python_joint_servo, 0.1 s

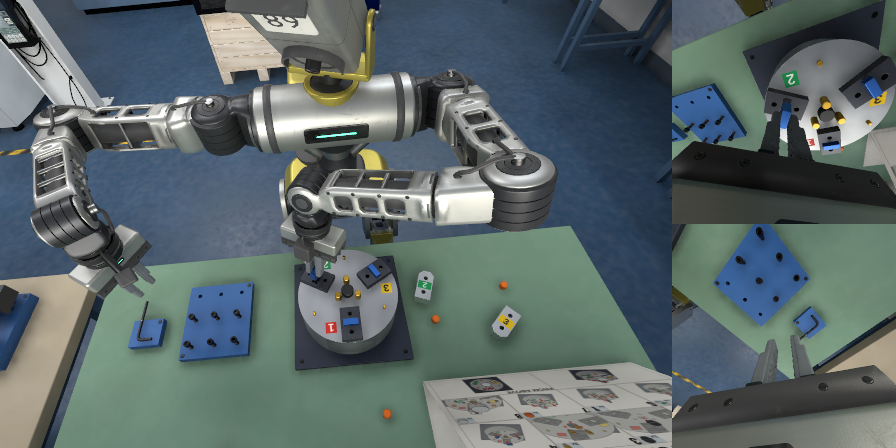R joints 84 98 -75 126 -84 97 -30, 289 -401 182, -1 0 -100, 86 -52 0, 20. L joints 104 2 -98 117 -90 76 85, 273 -70 147, 13 -8 -99, 50 86 0, 11. Torso joints 394. Base. Camera 610 -21 757, -59 0 -81, 9 99 -6
right.servo_j([1.463, 1.706, -1.312, 2.198, -1.469, 1.690, -0.529])
right.gripper.move(0.020)
left.servo_j([1.812, 0.032, -1.718, 2.048, -1.569, 1.322, 1.487])
left.gripper.move(0.011)
torso.move(0.394)
base.move(0.000, 0.000, 0.000)

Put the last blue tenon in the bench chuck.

right.servo_j([1.463, 1.707, -1.312, 2.198, -1.468, 1.689, -0.530])
left.servo_j([1.803, 0.031, -1.730, 2.050, -1.584, 1.313, 1.489])
left.gripper.move(0.000)
